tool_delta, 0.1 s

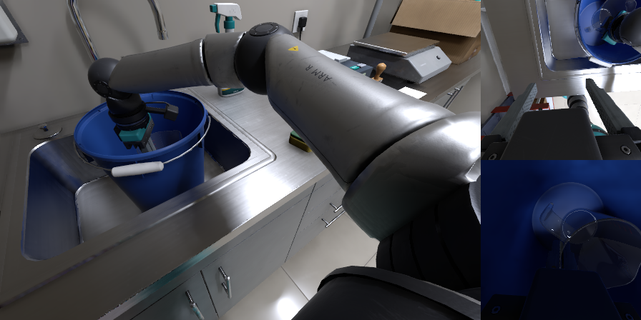R -216 367 371, 4 100 7, -4 -7 100, 3. L -313 52 197, 0 100 0, 81 0 58, 80. Camera 1246, 0 68 73, 100 0 0

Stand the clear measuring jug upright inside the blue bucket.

R501500514500500500497 L500500500
